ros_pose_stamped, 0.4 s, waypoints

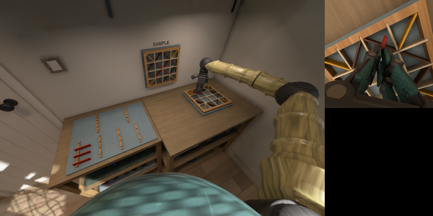R 859 -397 903, -3 2 -100, 90 -42 -4, 5. Base. Camera 132 -10 1453, 71 -8 -70, -11 -99 0
pose: {position: {x: 0.8589, y: -0.3971, z: 0.9035}, orientation: {x: -0.844, y: -0.536, z: 0.008, w: 0.019}}
gripper: {position: 0.0052}
base: {forward: 0.0000, left: 0.0000, turn_left: 0.000}

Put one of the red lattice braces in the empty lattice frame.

pose: {position: {x: 0.8805, y: -0.4506, z: 0.8812}, orientation: {x: -0.856, y: -0.517, z: 0.007, w: 0.015}}
gripper: {position: 0.0000}
